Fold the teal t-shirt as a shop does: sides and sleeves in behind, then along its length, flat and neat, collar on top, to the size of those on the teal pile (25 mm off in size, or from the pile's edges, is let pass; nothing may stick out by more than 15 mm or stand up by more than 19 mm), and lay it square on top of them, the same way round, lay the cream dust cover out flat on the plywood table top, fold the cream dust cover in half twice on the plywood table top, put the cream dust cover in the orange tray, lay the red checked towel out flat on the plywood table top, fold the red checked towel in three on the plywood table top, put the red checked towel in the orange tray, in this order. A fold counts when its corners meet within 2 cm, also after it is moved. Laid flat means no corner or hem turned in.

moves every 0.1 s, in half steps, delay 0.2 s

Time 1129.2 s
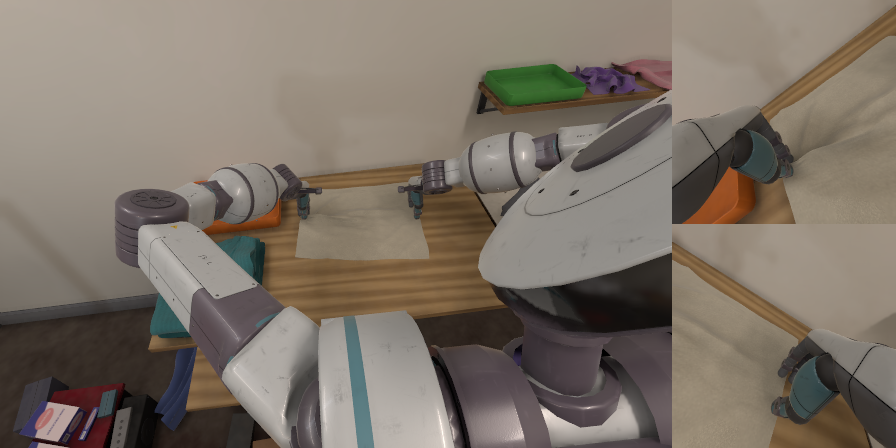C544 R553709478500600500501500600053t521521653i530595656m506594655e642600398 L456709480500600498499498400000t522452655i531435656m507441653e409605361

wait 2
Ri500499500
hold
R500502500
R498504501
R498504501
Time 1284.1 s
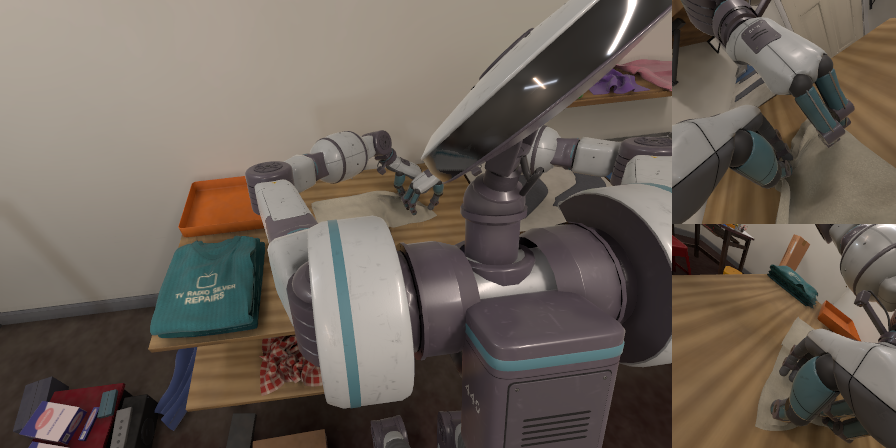C544 R560708478496600498403496477043t522526653i530590654m506590654e669629417 L550713501500600500401500489000t522451653i530434655m507439653e449635422

R503502501
hold
hold
hold
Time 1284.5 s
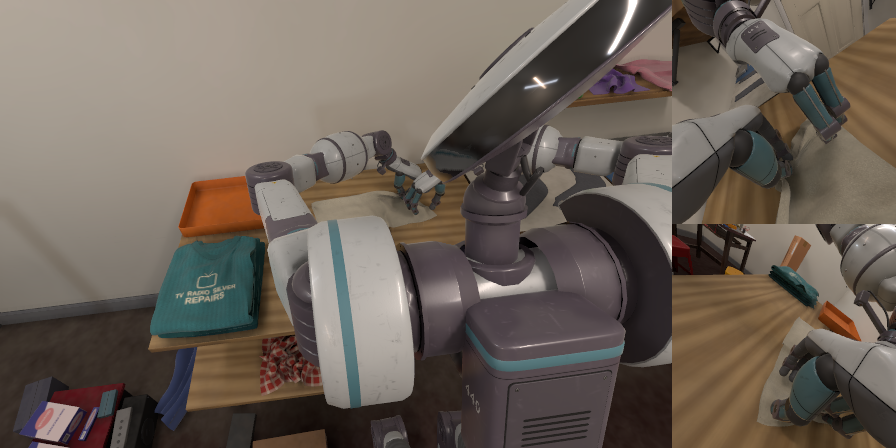C544 R561708478496600498403496476043t522526653i530590654m506590654e669628417 L550713501500600500401500489000t522451653i530434655m507439653e449634422

R501506497502498499500t500503500i500497500m500498500
R501514497502496499500t500505499i500498500m500499500
R500518496502494499500t501515497i500492498m500496499
R499518498t500501500i500499500m500499500
R499518498500498500500t500505500i500496500m500498500
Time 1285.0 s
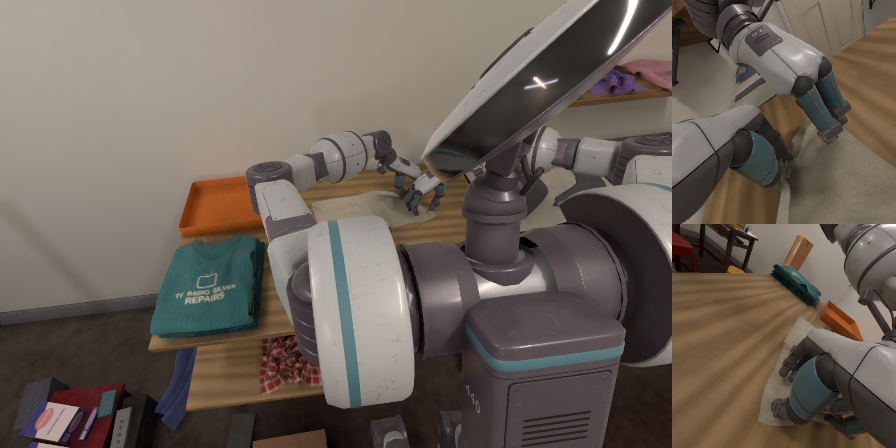C544 R561711478496600499404496474035t522532652i530587654m506588654e669629417 L550713501500600500401500489000t522451653i530434655m507439653e449635422

R499518498t499493502i500502502m500501501
R499510498i500501501
Ri500502500
Rt500498500
